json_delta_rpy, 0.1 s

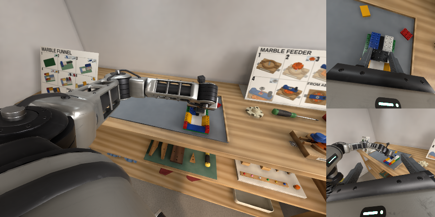R 370 -212 1134, 18 98 -10, 98 -18 1, 110. L 553 237 869, 58 30 -75, 46 -89 0, 47. Base. Head 43 40. Camera 103 57 1238, 56 52 -64, 68 -74 0

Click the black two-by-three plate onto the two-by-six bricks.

{"left": {"position": {"x": -0.4, "y": 0.1, "z": -0.4}, "grip": 0.33}}
